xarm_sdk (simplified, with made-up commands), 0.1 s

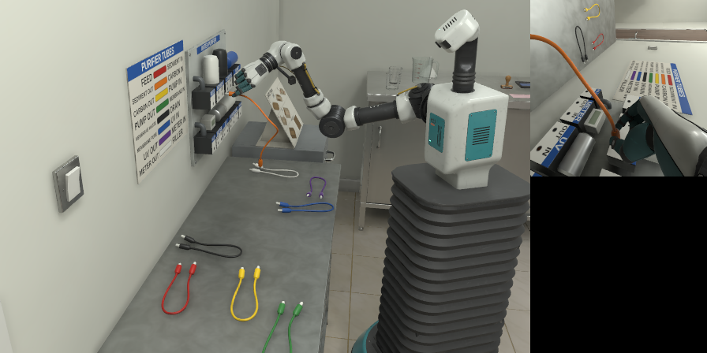R 642 -404 1189, 72 -33 -61, 41 91 0, 2, tips 15 35 123, 16 59 124, 7 45 63, -10 43 56, -22 42 51. Base. Camera 983 1389 1668, -22 -89 -40, -97 24 0
arm.set_servo_cartesian([642.3, -403.7, 1188.8, 179.6, 52.3, 155.2])
arm.set_gripper_position(13)
arm.move_thumb(15.0, 35.4, 122.7)
arm.move_index(16.1, 59.2, 124.1)
arm.move_middle(6.6, 44.6, 62.7)
arm.move_ring(-9.8, 43.0, 55.6)
arm.move_little(-22.1, 42.1, 51.0)
base.move(0.0, 0.0, 0.0)

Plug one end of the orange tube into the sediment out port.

arm.set_servo_cartesian([646.7, -405.5, 1187.6, 179.6, 52.2, 155.2])
arm.set_gripper_position(0)
arm.move_thumb(20.1, 67.1, 107.1)
arm.move_index(22.2, 27.1, 105.8)
arm.move_middle(6.6, 44.7, 62.8)
arm.move_ring(-9.9, 43.2, 55.3)
arm.move_little(-21.4, 41.3, 51.6)
